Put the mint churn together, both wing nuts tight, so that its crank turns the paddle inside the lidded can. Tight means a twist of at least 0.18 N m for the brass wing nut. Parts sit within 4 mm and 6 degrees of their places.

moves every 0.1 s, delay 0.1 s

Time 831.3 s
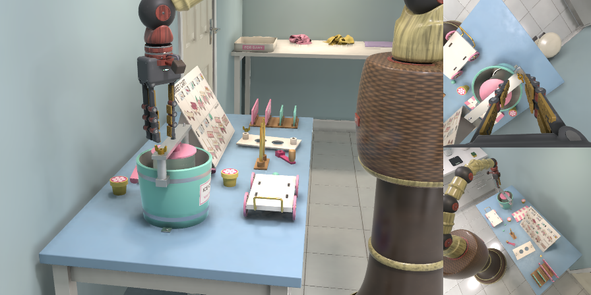C519 R465596566500600501423501436038e553485607

R516484552500499500500
R517489556500496499500
R516490556500494499500
R517492555500492500500
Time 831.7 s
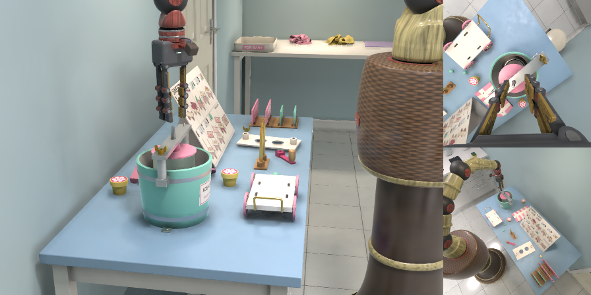C519 R471591587500600500425500434038e557469618

R517493555501491500500
R518493556501491499500
R517494557501491499500
R517495557501491500500
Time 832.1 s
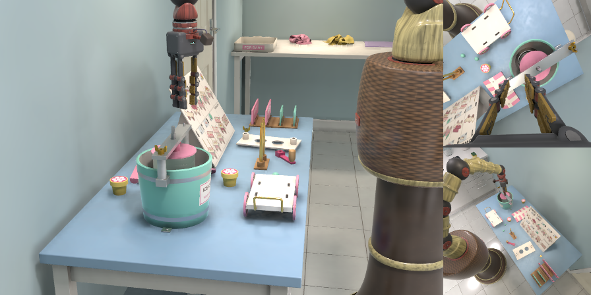C519 R478588610500600500434500425038e562458630

R517495556501492500500
R517495556500492500500
R516496556500492499500
R517497557501492499500
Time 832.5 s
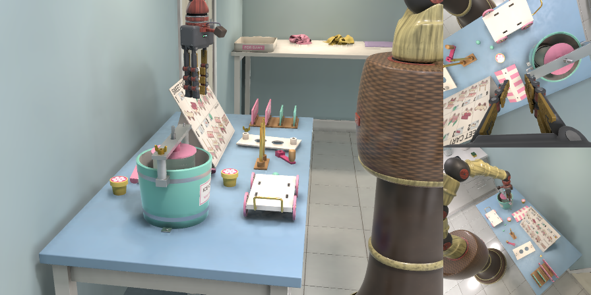C519 R484587633499600499444499417038e566451641

R517497557501493500500
R517497556501493500500
R517498556501493500500
R516498556501493500500
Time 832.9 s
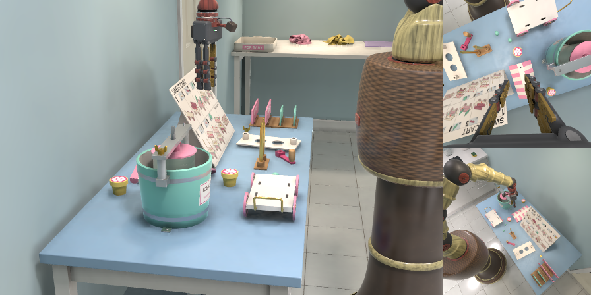C519 R491587656500600500453500412038e570447653

R517499556500493500500
R516498557500494499500
R517500557501494499500
R517502556501494500500
